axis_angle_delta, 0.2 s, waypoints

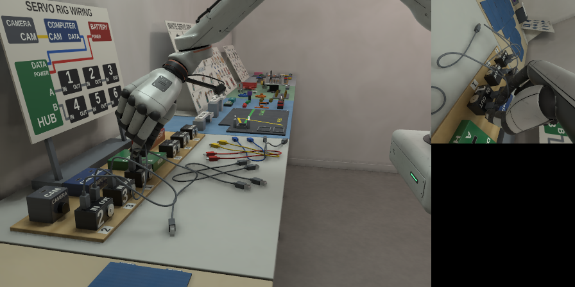R 766 6 84, 48 3 -88, -1 100 4, 0, tips 38 47 177, 29 84 175, 8 53 98, -14 52 85, -30 52 79. Base. Camera 396 795 344, 21 -94 -28, -98 -22 1

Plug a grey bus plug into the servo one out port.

position: 0.0 0.0 -0.1; rotation: -1.00 -0.04 0.07 0.1; thumb: -0.7 0.5 0.1; index: 0.0 -0.5 0.0; middle: 0.0 0.0 0.0; ring: 0.0 -0.1 0.1; little: 0.1 0.0 0.0
base: 0.0 0.0 0.0
